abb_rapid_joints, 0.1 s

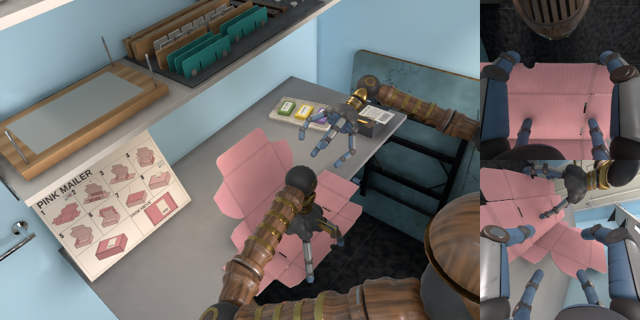R joints 97 43 -86 109 109 -81 -10, 553 -307 1054, 23 90 -37, 87 -2 49, 125, tips 0 -77 179, 68 0 179, 0 68 179, -68 0 179. L joints 29 61 -98 119 61 -97 35, 472 -21 919, -1 0 -100, -56 83 1, 195, tips 0 109 179, 109 0 179, 2 -109 179, -109 2 179. Torso joints 416. Base. Camera 146 607 1940, 47 -57 -67, -83 -54 -13
T_ROB_R: MoveAbsJ [97.4,43.2,-85.8,109.3,108.9,-80.5,-9.8], vmax, fine, tool0;
T_ROB_R: g_MoveTo 125.2;
T_ROB_R: Set_thumb [0.0,-76.9,179.2];
T_ROB_R: Set_index [68.1,0.0,179.2];
T_ROB_R: Set_middle [0.0,67.8,179.1];
T_ROB_R: Set_ring [-67.9,0.3,179.2];
T_ROB_L: MoveAbsJ [28.8,61.1,-98.4,118.7,61.5,-96.8,34.8], vmax, fine, tool0;
T_ROB_L: g_MoveTo 195.4;
T_ROB_L: Set_thumb [0.0,109.3,179.0];
T_ROB_L: Set_index [109.4,-0.2,178.7];
T_ROB_L: Set_middle [2.3,-108.7,179.2];
T_ROB_L: Set_ring [-109.0,2.4,178.7];
Set_torso [416.5];
Set_base [0.0,0.0,0.0];

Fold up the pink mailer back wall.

T_ROB_R: MoveAbsJ [97.1,43.3,-85.7,109.1,109.1,-80.6,-9.7], vmax, fine, tool0;
T_ROB_R: g_MoveTo 106.3;
T_ROB_R: Set_thumb [0.0,-68.0,179.2];
T_ROB_R: Set_index [56.1,0.0,179.2];
T_ROB_R: Set_middle [0.0,55.9,179.1];
T_ROB_R: Set_ring [-56.0,0.3,179.2];
T_ROB_L: MoveAbsJ [26.6,60.9,-97.8,113.9,65.8,-98.5,33.1], vmax, fine, tool0;
T_ROB_L: g_MoveTo 183.4;
T_ROB_L: Set_thumb [0.0,109.7,178.3];
T_ROB_L: Set_index [104.3,-5.3,180.4];
T_ROB_L: Set_middle [3.3,-80.7,186.2];
T_ROB_L: Set_ring [-101.8,-1.4,181.1];
Set_torso [415.4];
Set_base [0.1,0.0,0.0];
